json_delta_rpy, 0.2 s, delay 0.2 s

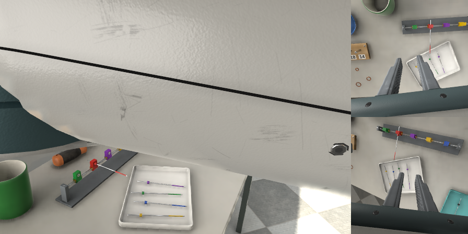R 625 -166 175, 4 37 -93, -5 -93 -37, 26. L 680 20 192, -1 0 -100, -6 -100 0, 34. Camera 401 396 426, 26 -87 -41, -95 -30 5

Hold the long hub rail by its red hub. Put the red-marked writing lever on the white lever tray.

{"right": {"position": {"x": 5.5, "y": 21.6, "z": -28.7}, "rotation": {"roll": 7.7, "pitch": -0.5, "yaw": -1.1}}, "left": {"position": {"x": 18.7, "y": -27.6, "z": -33.0}, "rotation": {"roll": 0.0, "pitch": -0.4, "yaw": -2.0}}}
